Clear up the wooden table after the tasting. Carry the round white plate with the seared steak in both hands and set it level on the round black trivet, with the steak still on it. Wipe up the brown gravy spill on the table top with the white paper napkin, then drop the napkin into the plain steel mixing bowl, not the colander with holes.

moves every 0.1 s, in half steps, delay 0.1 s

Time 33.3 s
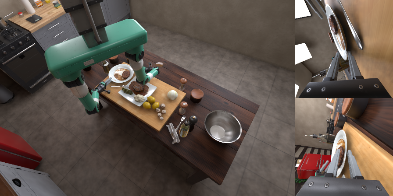C555 R446784528413532536537593507024e474737459 L392784503534533588471593477025e383738394

R474510512 L509510526
R483506508 L506506518
R491504504500500500476 L504504509498502501475
R498504501 L501504502
L500504500500500500500
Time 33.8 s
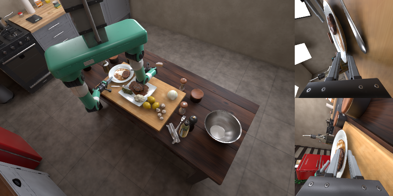C555 R442786530413532536537593507024e473737460 L393786507534533588470593477013e382738399

hold
L501502502
hold
hold
R497492500503498500500 L501492502501502504500
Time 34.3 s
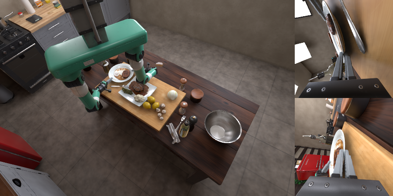C555 R442786530413532537537593506005e473737460 L393786507535532588472593477005e382738399

R499482498504498499500 L501484502504502505500
R499474498506498501500 L501474502
R499466498 L502466503505500506500
R501450504504498499500 L503450508
R504436512 L507436515502502506500
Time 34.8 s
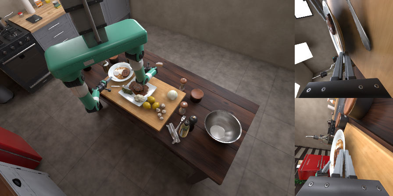C555 R442782530412530537535593508005e473737459 L393782507534531589471593479005e382738398

R511426524503500498500 L513426530
R518422539 L518424547501504504500
R525426552503502498500 L525426562501506504500
R527430562503502498500 L530430572
R531434567503504498500 L531434577501506504500
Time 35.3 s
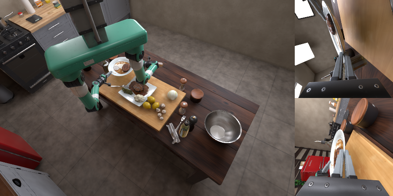C555 R446768536413530539535593507005e473737460 L396768514536531588470593479005e382738399

R532436568 L532436578501506504500
R532436568503504498500 L534436580501506504500
R532436568 L534436580501506504500
R532436568503504498500 L534436580500506503500
R531436570 L534438580500506503500
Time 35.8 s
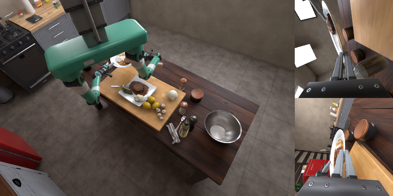C555 R453755550414529542535593506005e479735470 L402755530538531587469593481005e381737413

R532436571502504496500 L534438580500506503500
R532436571 L534438580501506504500
R534436570502504496500 L534436580501506504500
R532436568 L534436580501506504500
R532436568503504498500 L534436580501506504500
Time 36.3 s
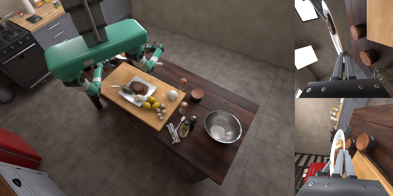C555 R460743564415530544535593505005e485729482 L408743545541531586469593482005e382732430

R531436570 L534436580501506504500
R531436570502502496500 L534436580501506504500
R531436570502502496500 L534438580501506504500
R531438567502504496500 L533440576500506503500
R530442562 L532442571501506504500
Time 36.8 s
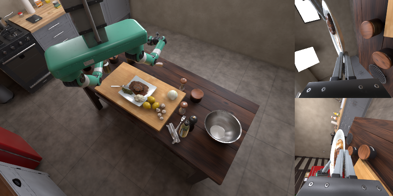C555 R466731578417529547535594504005e491720495 L415731561544531584468593483005e384722447

R523452553502502496500 L526452561
R516462541 L520462545501504504500
R508476524 L513476527
hold
R501494504
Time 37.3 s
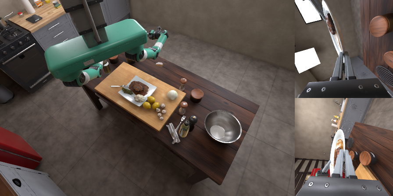C555 R471723587418529549535593503005e496710503 L418723571546531583468593483005e385711459

hold
hold
hold
B502496505
B509488519
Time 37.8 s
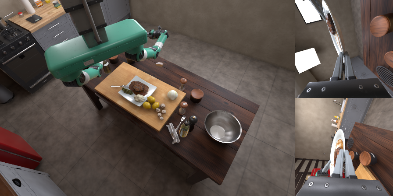C555 R471723587418529549535593503005e496709504 L419723571546531583468593483005e386711459

B518479535
B522474543
B519477537
B510488520
B503497506
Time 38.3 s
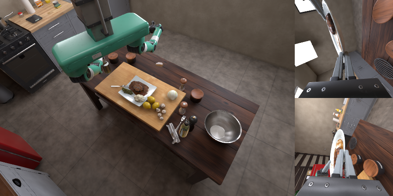C555 R456722605413529539535593508005e491709523 L406722583536530588471593480005e386711467

hold
B501500501
L502498503 B502498504
B503496506
B503495507
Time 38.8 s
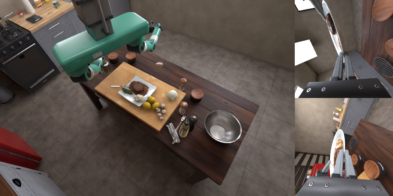C555 R454723606412529538535593508005e490709526 L404723583535531589471593479005e386711468

B504495508
B505494509
B505494510
B505493511
B506493512
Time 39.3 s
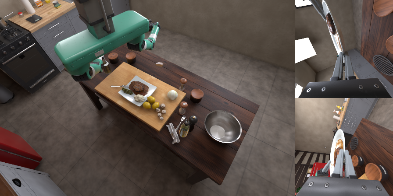C555 R450723610411529535534593509005e488709531 L401723586532531590472593478005e386710470

B507492512
B507492513
B506492514
B506492514
B507492513
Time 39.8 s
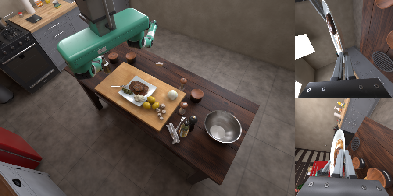C555 R442723616409529531534593511005e485709539 L395723590527531591473593477005e386710473

B507492513
B507492514
B507491514
B507492513
B506492513
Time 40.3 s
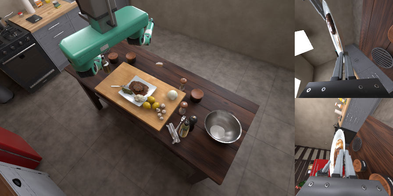C555 R435723622408529526533593512005e481709547 L388723593523531592474593476005e385710476

B506493512
B505493511
B505494510
B505494510
B504495509
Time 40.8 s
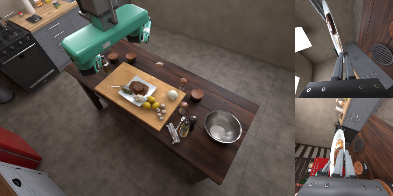C555 R428723627407529522533593514005e477709554 L383723596519531593475593475005e385710479

B504495507
B503496506
B502497505
B501498503
B501499502
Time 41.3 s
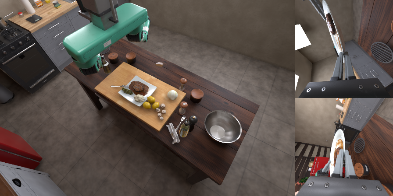C555 R424723629406529520532593515005e475709558 L380723598517531594475593474005e385710481

hold
hold
hold
B501499501
B501498502
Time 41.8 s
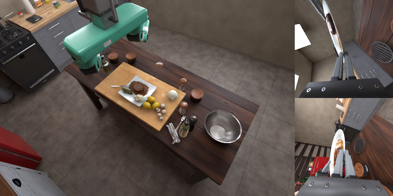C555 R424723630406529520532593515005e475709559 L380723598516531594476593474005e385710481

B501498503
B501499503
B502499503
B502498503
B502497503
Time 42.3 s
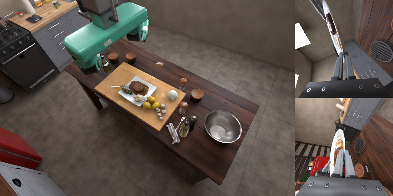C555 R422723631406529519532593515005e474709560 L378723598515531594476593474005e384710482

B502497504
B502497505
B502497505
B503497505
B503497506
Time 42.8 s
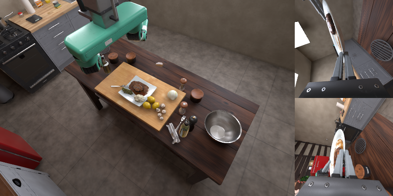C555 R420723632406529517532593516005e472709563 L376723599514530594476593473005e384710483

B503496506
B503496506
B503496506
B503496507
B503496507
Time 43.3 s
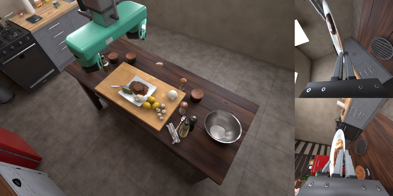C555 R416723635406529515532593516005e470709566 L373723601512530595477593473005e384710484

B504496507
B504496507
B503496507
B503496507
B503495507
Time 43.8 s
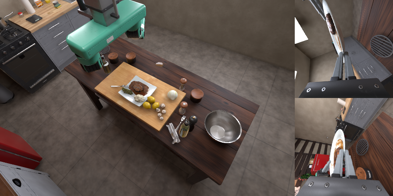C555 R411723637405529512531593517005e468709570 L370723602509530595478593472005e383710486

B504495507
B504496507
B504496507
B503496506
B503496506
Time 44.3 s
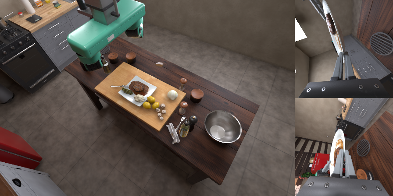C555 R407723639405529510531593518005e465709574 L366723603507531595478593472005e383710488

B503496506
B503496507
B503496506
B503497506
B503497505
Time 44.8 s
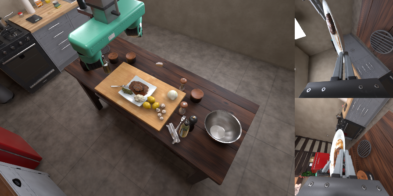C555 R403723641405529508530593519005e462709577 L363723604505530595479593471005e383710489

B502497505
B502497505
B502497504
B502498504
B502498504
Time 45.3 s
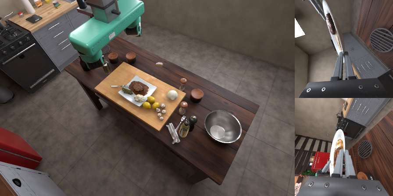C555 R400723643405529506530593519005e460709580 L361723605503530595479593471005e382710490

B502498503
B501498502
B501499502
B501499502
hold
